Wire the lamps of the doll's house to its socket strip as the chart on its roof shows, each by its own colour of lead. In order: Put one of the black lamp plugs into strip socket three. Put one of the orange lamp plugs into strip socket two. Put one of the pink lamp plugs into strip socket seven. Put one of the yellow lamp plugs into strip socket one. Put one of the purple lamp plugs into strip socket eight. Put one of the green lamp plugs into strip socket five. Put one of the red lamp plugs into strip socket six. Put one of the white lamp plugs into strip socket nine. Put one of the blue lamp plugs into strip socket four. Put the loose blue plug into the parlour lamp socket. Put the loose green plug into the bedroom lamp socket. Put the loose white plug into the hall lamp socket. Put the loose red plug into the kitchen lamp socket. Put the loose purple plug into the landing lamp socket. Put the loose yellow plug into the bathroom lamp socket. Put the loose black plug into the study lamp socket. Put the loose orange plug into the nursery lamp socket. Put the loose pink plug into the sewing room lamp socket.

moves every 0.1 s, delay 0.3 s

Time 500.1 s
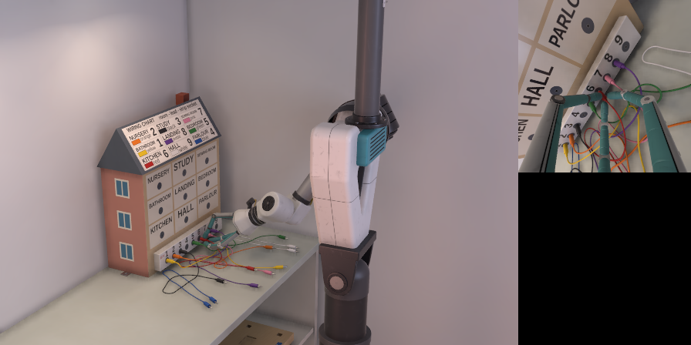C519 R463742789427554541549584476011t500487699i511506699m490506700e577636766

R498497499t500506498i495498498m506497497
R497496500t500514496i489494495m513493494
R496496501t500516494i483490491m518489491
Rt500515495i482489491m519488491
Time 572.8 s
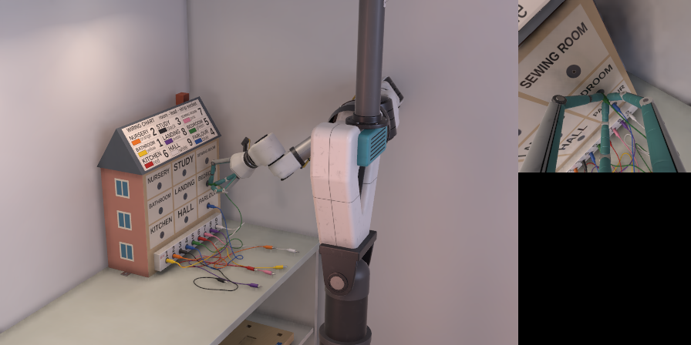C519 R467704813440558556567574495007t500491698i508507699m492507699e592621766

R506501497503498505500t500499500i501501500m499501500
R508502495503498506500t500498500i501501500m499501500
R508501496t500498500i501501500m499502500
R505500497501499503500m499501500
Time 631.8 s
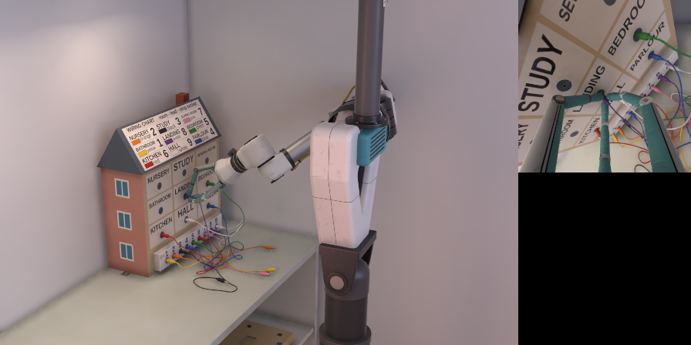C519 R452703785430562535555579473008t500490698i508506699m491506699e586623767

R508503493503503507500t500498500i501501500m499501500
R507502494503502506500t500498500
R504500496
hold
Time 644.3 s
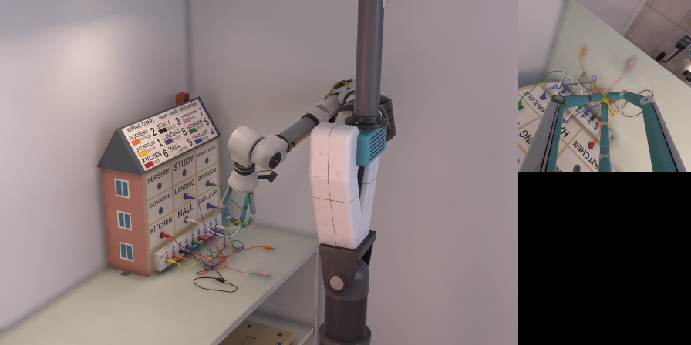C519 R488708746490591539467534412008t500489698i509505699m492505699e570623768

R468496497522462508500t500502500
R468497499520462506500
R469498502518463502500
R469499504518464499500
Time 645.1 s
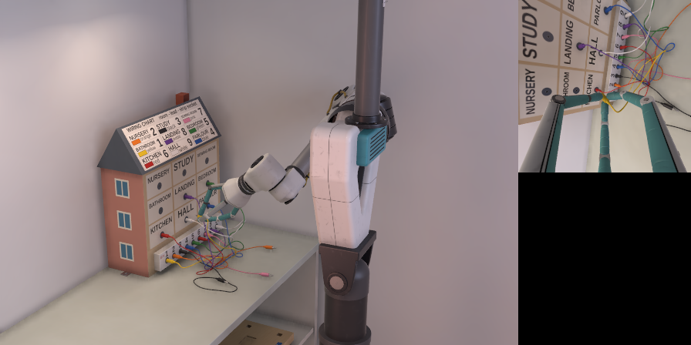C519 R463704746438563546531574440008t500489698i509505699m492505699e572628768

R468499511m514497495
R476498509t500501500
R485498506
R492498502i486498495
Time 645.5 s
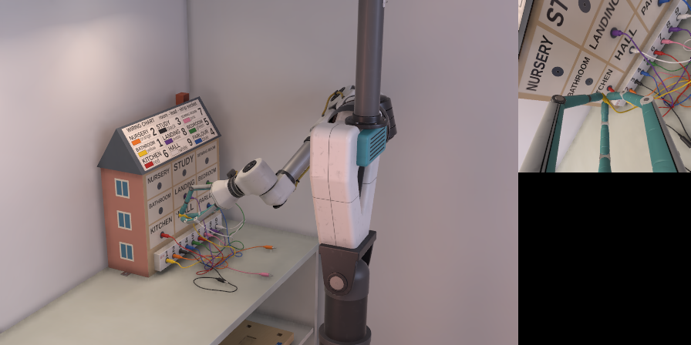C519 R448705749427555540548584473008t500489698i510505699m492506699e569628768

R497498500500500501500
hold
hold
hold
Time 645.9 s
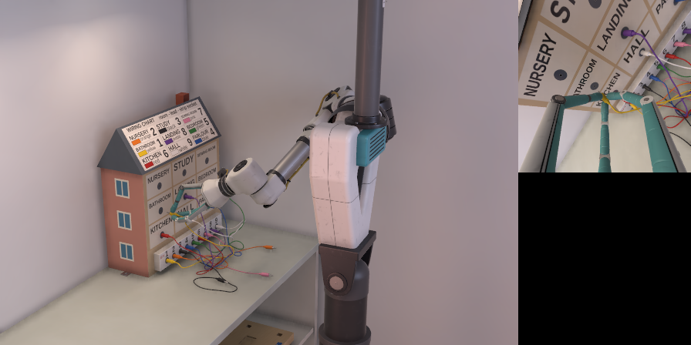C519 R442704752426554540548584475009t500489698i509506699m492505699e565629767

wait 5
R499498500499500498500t500506497i478493491m521494491
R497497501498500495500t500509497i476492490m523492490
R496495502497500494500m524492490
R495495501497500494500t500507498i475492490
R495496501498500496500i476493490m524493490
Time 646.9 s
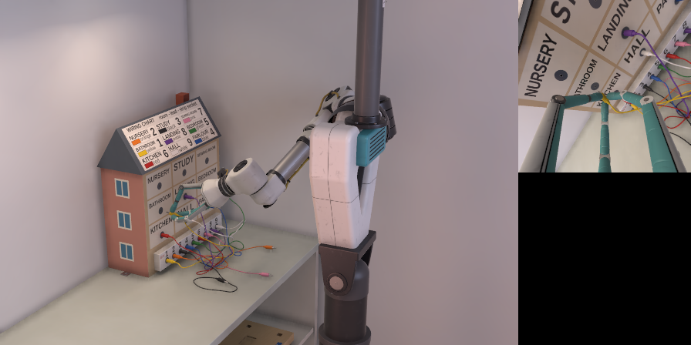C519 R442704752426554540548584474008t500490698i509506699m492505699e565628767

R495498501i477494491m523493491
R494499502t500506498
R493498503m523493490
R492498503i477493490m524493490
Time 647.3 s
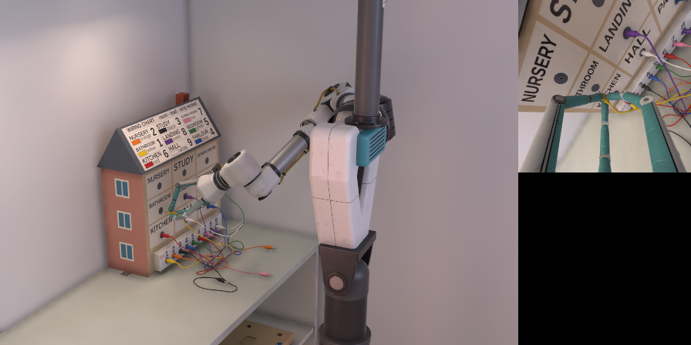C519 R441704753430561538553580472007t500491698i509506698m492505699e564626768

R492498503
R492498502
R493497502t500505498
R493498502m523493490
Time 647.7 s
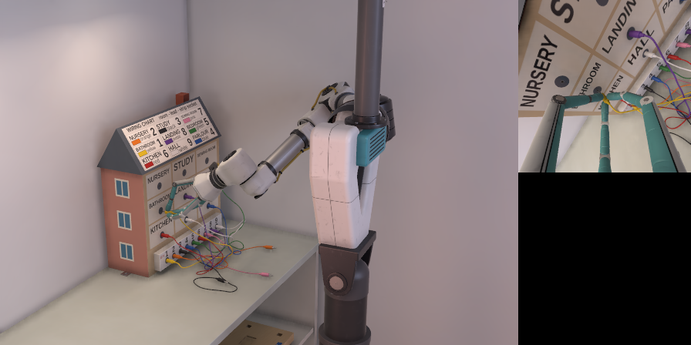C519 R438704754430561537554579471007t500491698i509506698m492506699e562625768

R494498502i477493491
R497499500t500504499
R500499499m524493490
R501499499
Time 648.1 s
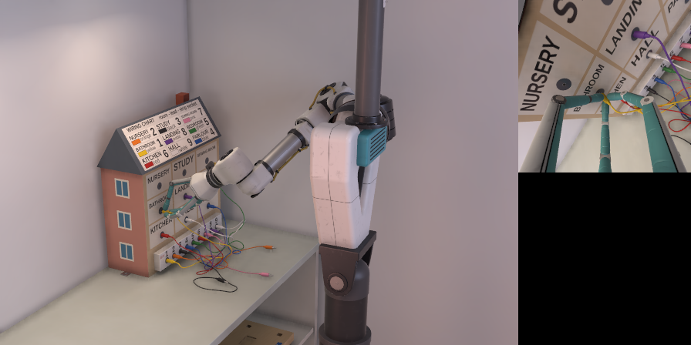C519 R436703755430561537554579471007t500492697i509507698m492506699e560625768

hold
hold
R502500498501500501500t500502500i488496496m512497496
R504500497501500503500t500501500i499500500m500500501
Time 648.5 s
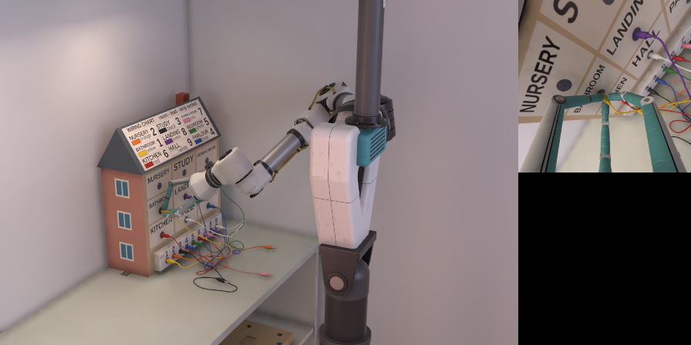C519 R436704756430561537554579471007t500491697i509507698m492507699e560625768

R507502496503500505500t500499500i501501500m499501500
R509502495503500506500t500499500m499501500
R508502495503500505500t500498499i500501499m500501499
Rt500500499
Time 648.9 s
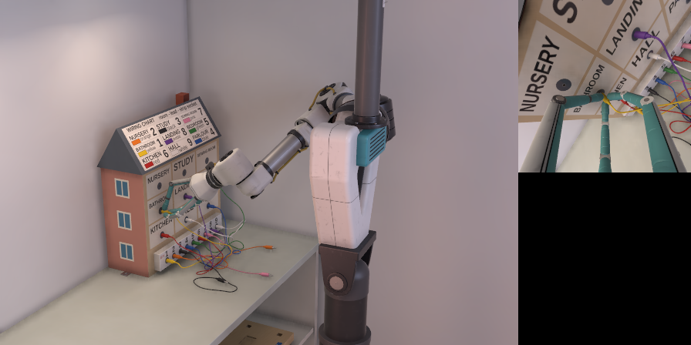C519 R436704755430560538553580472009t500491698i510507699m491507699e561626768

hold
R500499498
hold
hold
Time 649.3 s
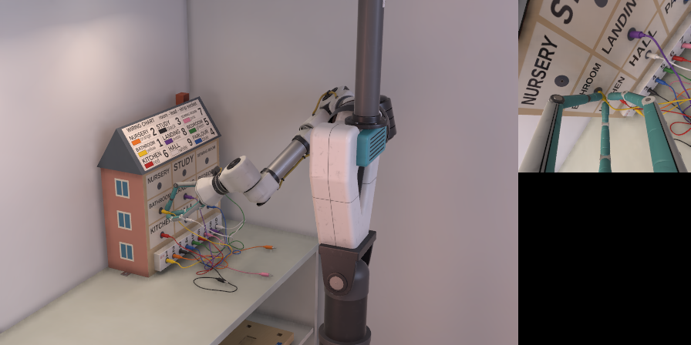C519 R438704755426555540548584475012t500488697i510508698m490508699e563629767

hold
R501499498t500494502i499498501m502497500
R501500498
Ri498498501m502497501
R500499499t500498501i497497501m503498501
Ri496497500m504498500
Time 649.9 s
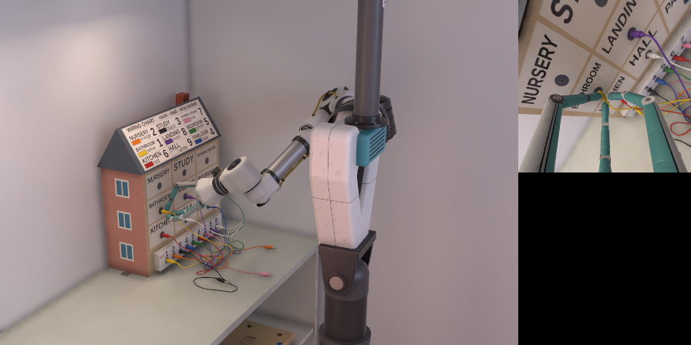C519 R438704754426554540548584475013t500485698i510507699m491506699e563629767

R499497499i496497500m505497500
R498496500t500501500i498499499m502499499
R496496501t500506498i493496497m507496497
Rt500511496i486492493m514491493
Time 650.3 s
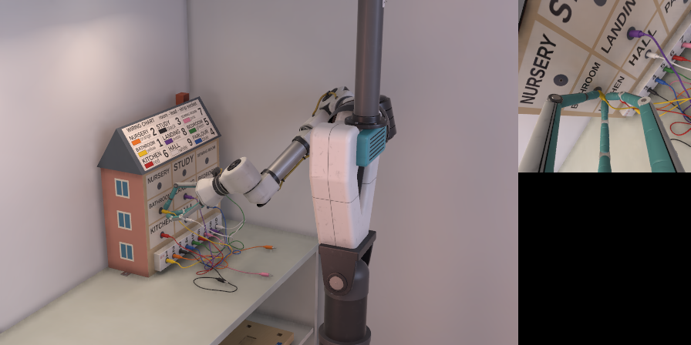C519 R438705754426554540548584475010t500482700i507504700m494504700e563629767

Rt500515495i479488490m520487490
Ri479487490m520487490
hold
Rt500512496i481487491
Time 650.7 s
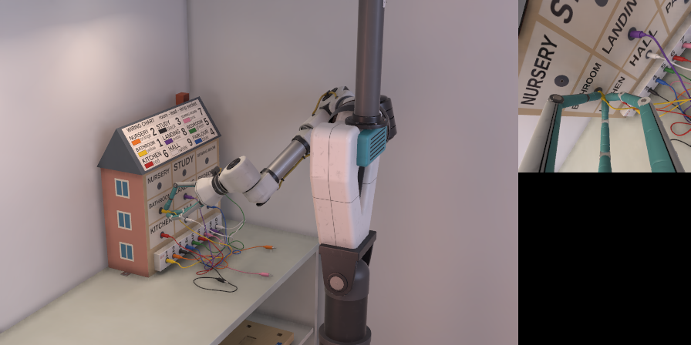C519 R438704755426555540548584474005t500486698i506504699m496504699e563629767

hold
R497498500t500513496
R496499500
R495499500
R493498502
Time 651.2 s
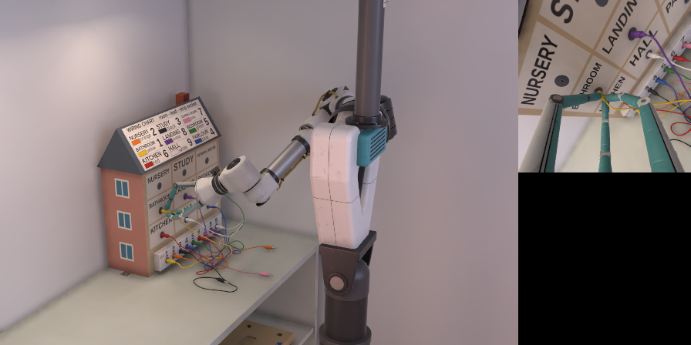C519 R438704755426555540548584474004t500487698i505504699m497504699e563629767

R492498503
R492497504
R492497504
R493498503
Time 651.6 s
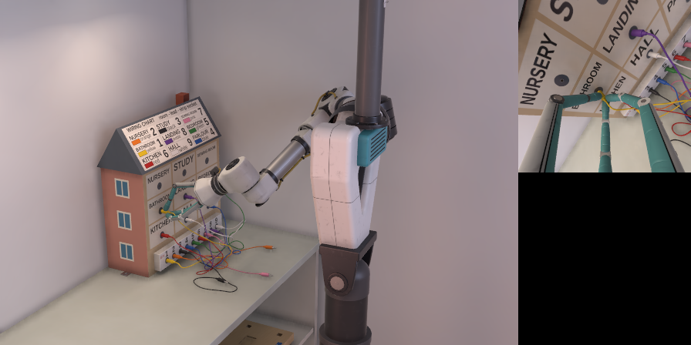C519 R437705754426555540548584474004t500487698i505505699m497504699e562629767

R498497500
R501497499e503496501
hold
hold
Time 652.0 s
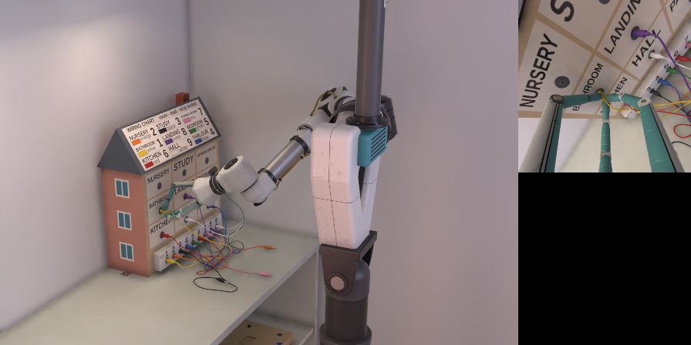C519 R436704755426555540548584474004t500488698i505506699m497505699e561629767

hold
hold
Rt500508498i487490494m512490494
Rt500502500i500497498m499498498
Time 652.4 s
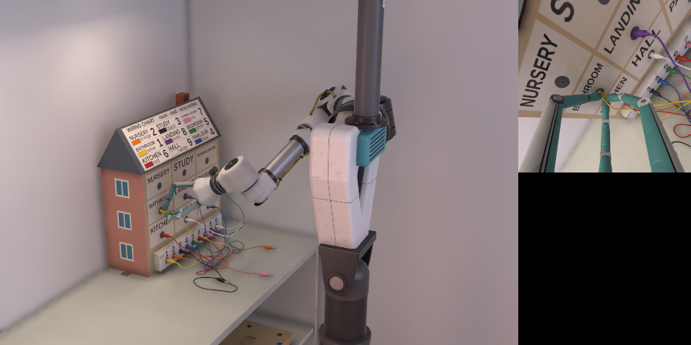C519 R437704755426555540548584474004t500488698i505505699m497504699e561628767

Rt500497501i508502500m490503500
R500498499i509503501m490504501
Rt500497501i509503501m490503501
R502499498i504502501m497501501
R509497494i501500500
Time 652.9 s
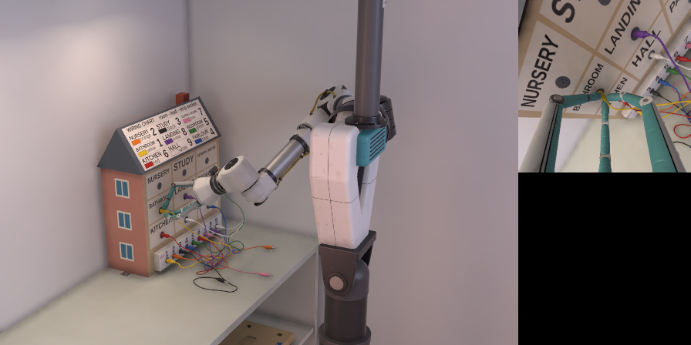C519 R436704755426554540548584475011t500486699i509506699m491506698e561628767

R518496489499501500500i499499500
R529498483497502500500
R536501478492505500500i499500500
R534503480481513501500
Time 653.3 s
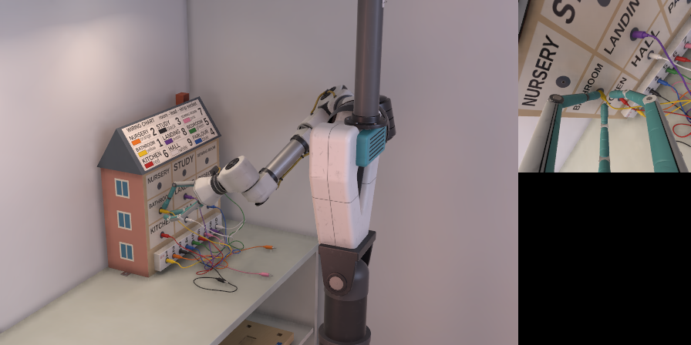C519 R438704755426554540548584475021t500484699i515508700m486508700e562628767

R527505483469521501500
R519506487461528500500
R513506490459532499500e505492501
R511507491460536498500e498492501
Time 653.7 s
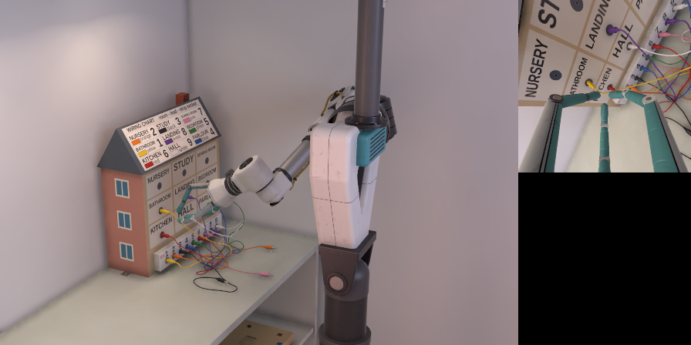C519 R450705748430560538544579458020t500484699i514508700m486508700e569629768

R510508492462538497500
R510509492464540496500
R509510493466541494500
R508511494469542493500
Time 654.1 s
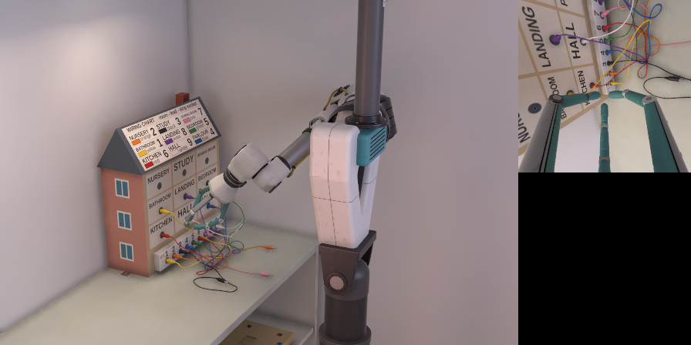C519 R455709744443577530517546413020t500484699i514508700m486508700e570627768

R507512494471544492500
R507513494473545490500e483499499
R507513495476546489500e482498499
R506513495478547487500
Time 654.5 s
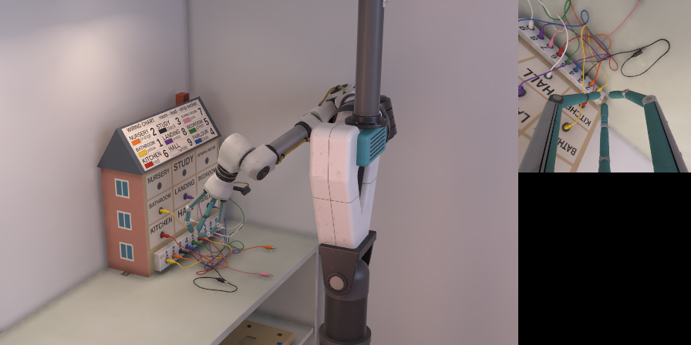C519 R460714742461590519470507405020t500484699i514508700m486508700e567627768

R506514496481548486500
R505515496484549484500
R505516496486549483500
R504516497489549481500e473505494
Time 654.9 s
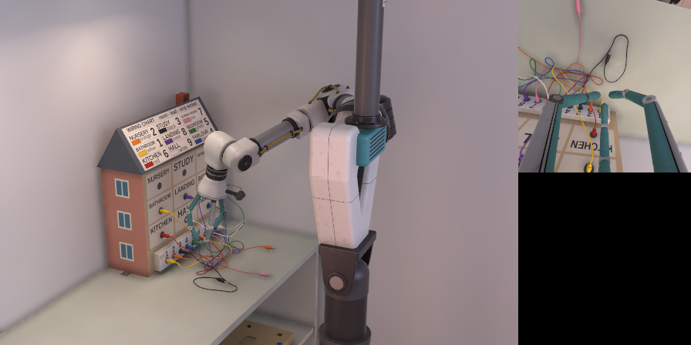C519 R463720740482598507423490437020t500484699i514508700m486508700e560627767

R504516498491549480500
R503516498495548479500
R504517498497547478500
R505519498499541479500
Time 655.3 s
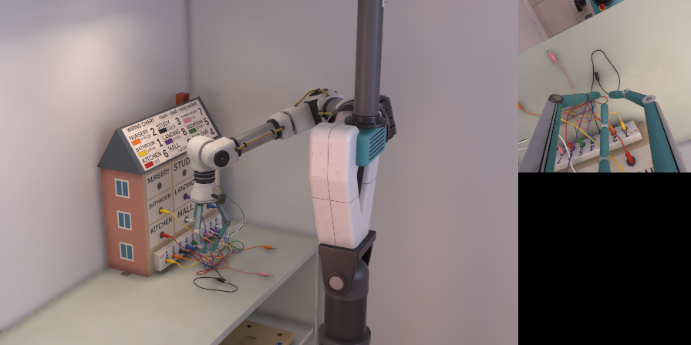C519 R466726738503600494400503494020t500484699i514508700m486508700e551629766

R506519499500533483500
R507519499501520489500
R507518499501510494500
R506513500
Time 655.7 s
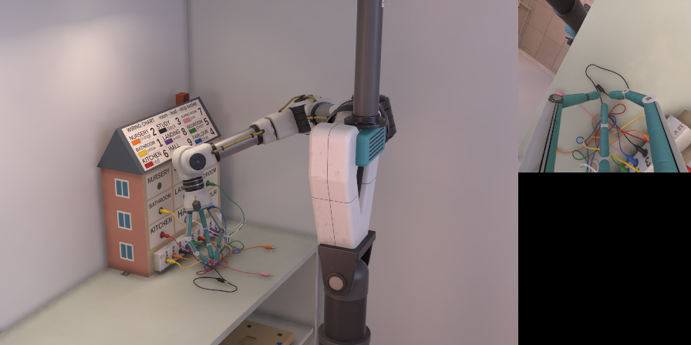C519 R469733737523596482416529546020t500484699i514508700m486508700e540633762

R504508499
Re500499500
hold
hold
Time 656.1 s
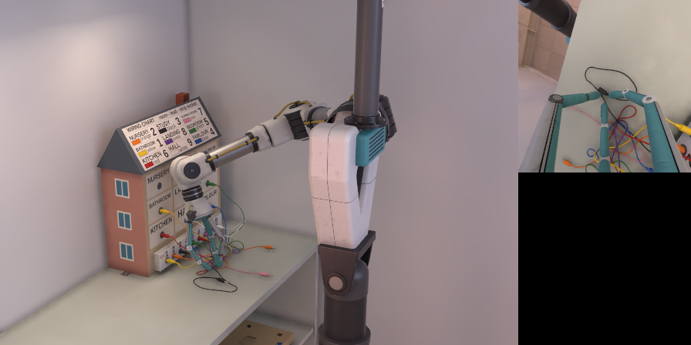C519 R471739737528594479426535557020t500484699i514508700m486508700e537637760

hold
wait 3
R504508497
R507516495
R509520494
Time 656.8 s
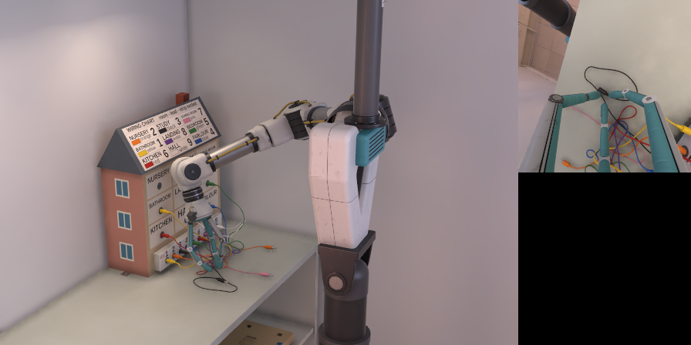C519 R471739737528594479425534557020t500484699i514508700m486508700e536636760

R507517495500500501500
R504512496
R503507497
hold
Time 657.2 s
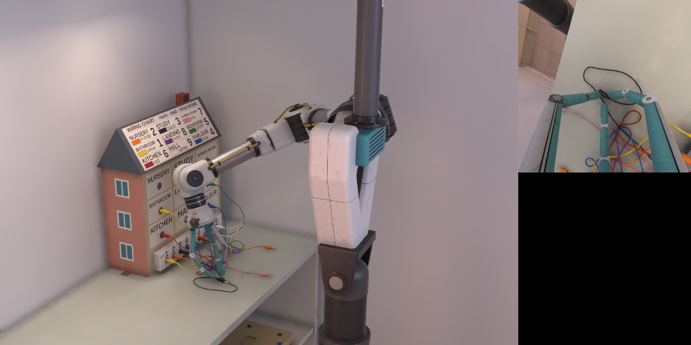C519 R473745736528594479425535557020t500484699i514508700m486508700e537638760

R503501497
R504501496
R504500496
Rm500501500
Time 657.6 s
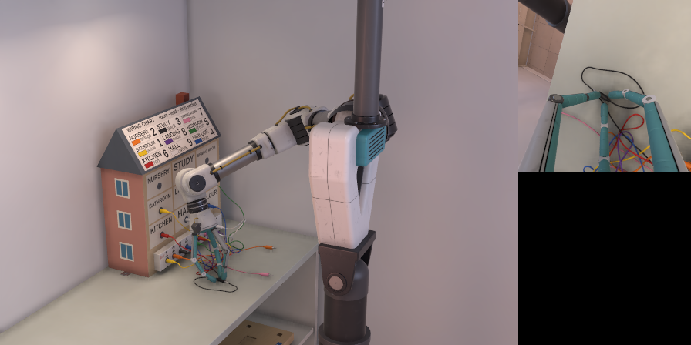C519 R474747736527594479425534557020t500484699i514508700m486507700e538640759

hold
hold
R502501497500497500500i498499500m501500500
R502501496500495500500i495497500m504498500
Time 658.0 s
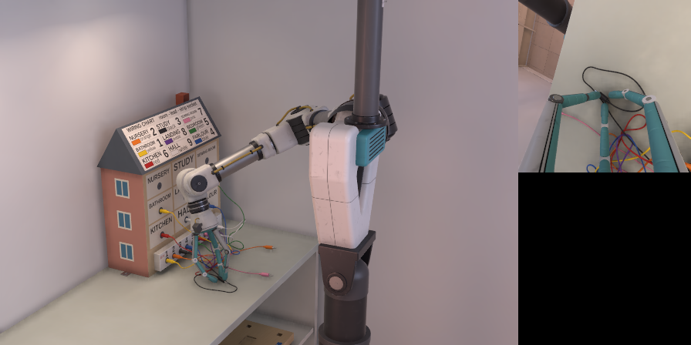C519 R475747735527594479425534557019t500484699i514508700m486508699e538640760

hold
Ri495497500m503498500
R502500497i499500499m504498500
Rm504498500
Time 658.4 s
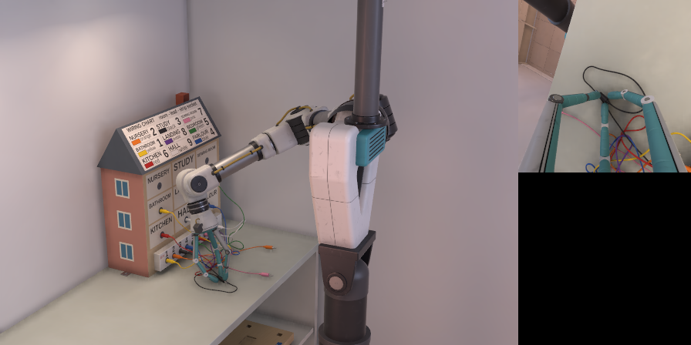C519 R475747735528594480423534554016t500484699i511506700m488507699e538640759

R503499497t500501500i497498499m502499500
R502497497t500505498i491495497m506496497
R502494497t500509497i486492495m511493495
R502490497t500510497i485491494m513492494
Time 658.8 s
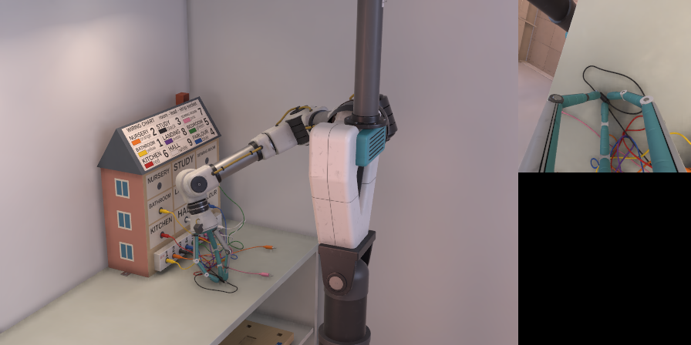C519 R475747735528594481422534553014t500484699i510506699m489507700e538640759

R502485497
R502483498t500504499i490496496m509497497
R502487498
hold
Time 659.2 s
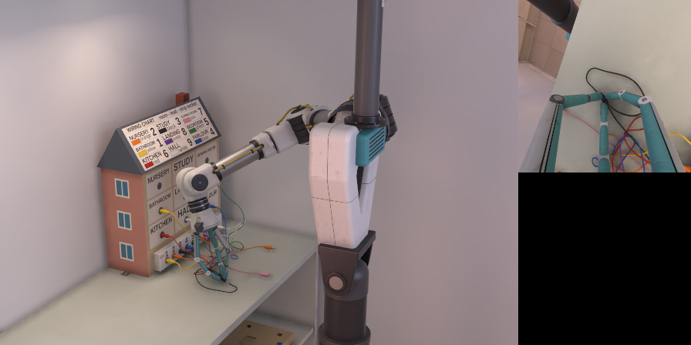C519 R476745734528594480422534553008t500488698i508503699m490504699e539639760

hold
hold
R500489499e500493502
R501479500501499500500e502488504
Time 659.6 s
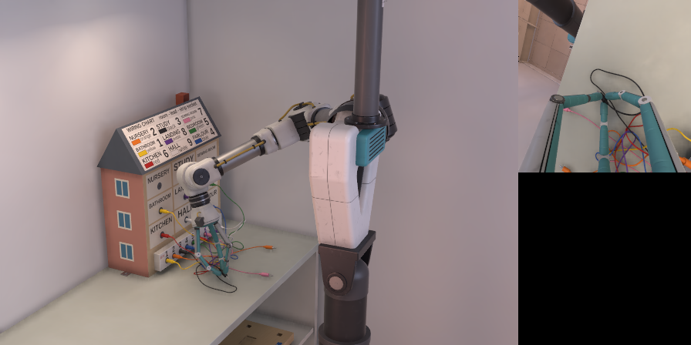C519 R476742734528594480423534553009t500488698i508503699m490504699e540638761

R501464502500496502500e508482507
R503454504500492504500t500503499i491496497m508497497
R504448508499483509500
R505448510499474513500
R505453512500465516500
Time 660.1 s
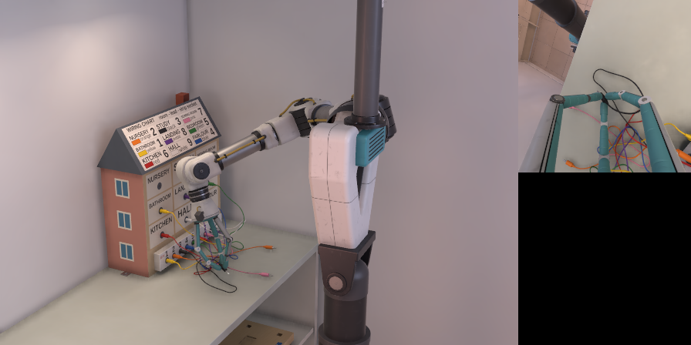C519 R476736734528594481421533552009t500488698i508503699m490504699e541634762

R505458513501460516500
R504463514504458514500m507497498
R503466515506457512500e526485505
R503469515510455509500e521485504
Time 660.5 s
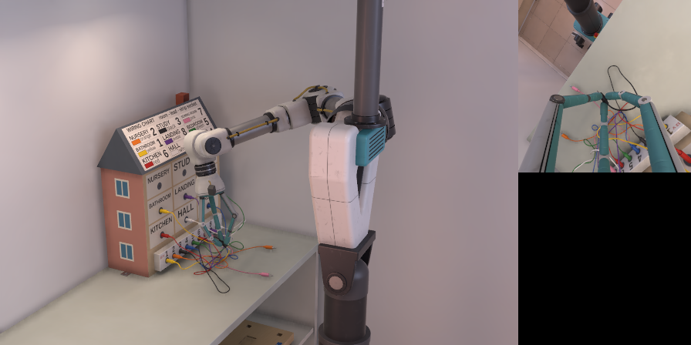C519 R477718738518598487406521528009t500488698i508503699m490504699e551626766

R503471515514454506500
R502473515519454503500
R501476516523455502500
R501478516527455502500
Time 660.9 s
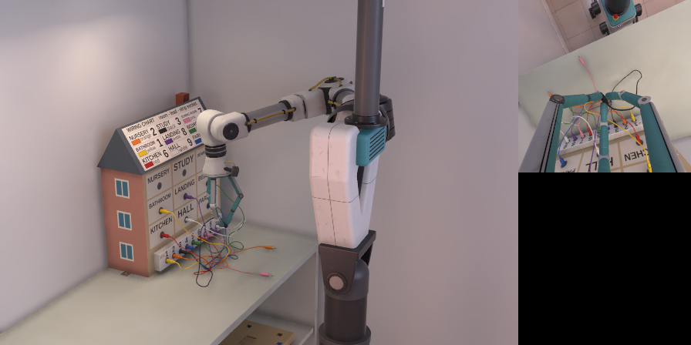C519 R477707745505600500403505476009t500488698i508503699m489504699e561621768

R502481516530455503500
R502483516532455505500m509496497e533503500
R502486516533455506500t500504499i490495496m510496496e544503499
R501487517531456507500t500505499i488494496m511495496
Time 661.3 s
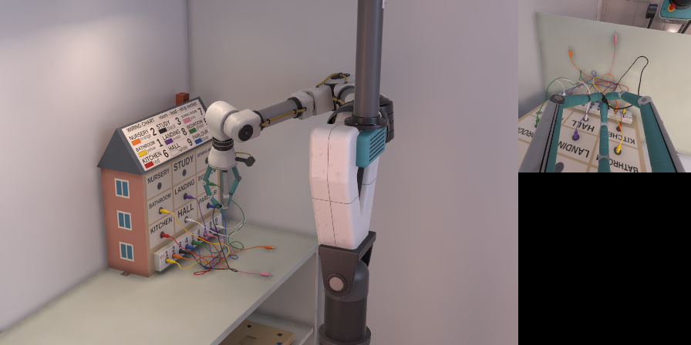C519 R477698753494596526430515430009t500488698i508503699m489504699e565619769

R500489518529457507500t500506498i488494495
R499489519525457506500
R497490519523457503500m511495496
R495491519522459499500
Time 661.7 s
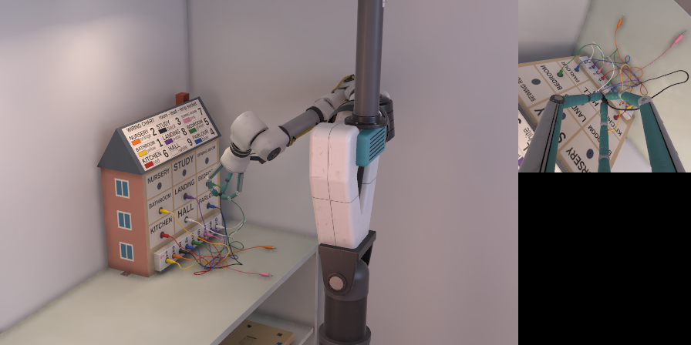C519 R475692761467580551473543414008t500488698i508503699m490504699e578620768

R492492519523461495500
R489493519526464492500
R486493519529468491500
R481494519526477494500
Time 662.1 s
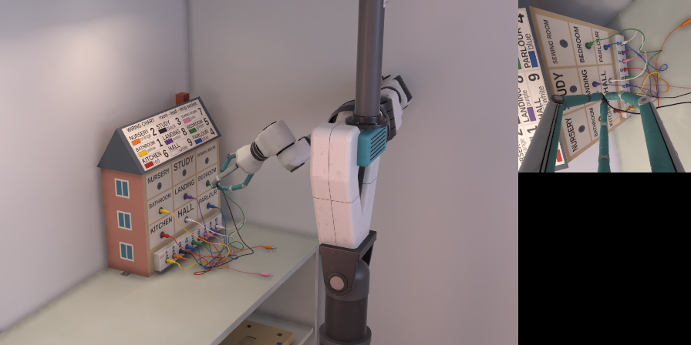C519 R473688768438564546514567427008t500489698i508503699m490504699e599619764

R476495519520485497500
R476496517511493499500
R479497513505497500500
R486497507
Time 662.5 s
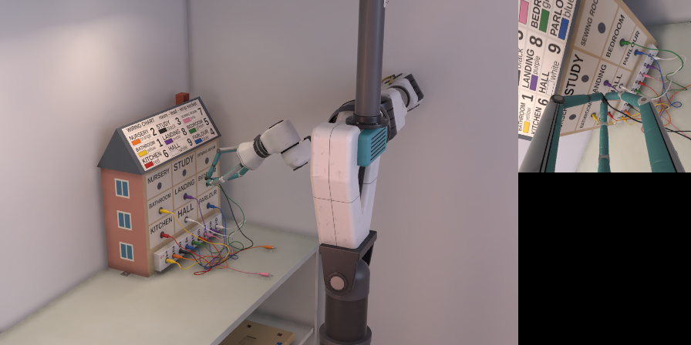C519 R467685775428557539545582463008t500489698i508503699m490504699e605618762

R492498502
R497498500
hold
hold
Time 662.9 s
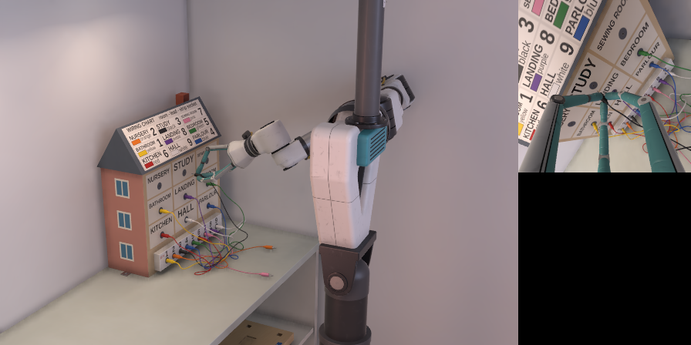C519 R459685781426554539547584475008t500489698i508503699m490504699e599619764

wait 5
Rt500505499i487495495m512495496
hold
hold
R498497501498500496500t500509497i482492492m517492493
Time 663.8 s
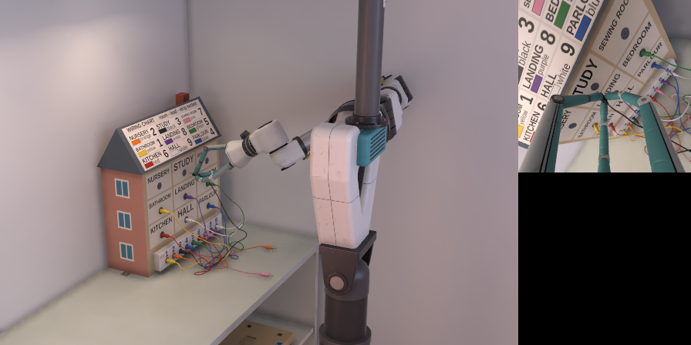C519 R458685781425554540547584475008t500489698i508503699m490504699e598619764

R496496503497499492500t500511495i479490490m520491491
R494496502497499493500t500509497i482492492m517492493
R493497501t500505498i485494493m514494494
R493498502
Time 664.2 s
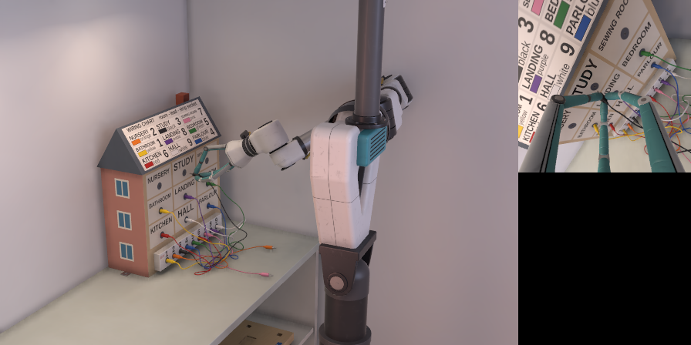C519 R458685781426555539548584474008t500489698i508503699m490504699e598619764

R493498503i485494494
R492498503
R492498503
R492497503
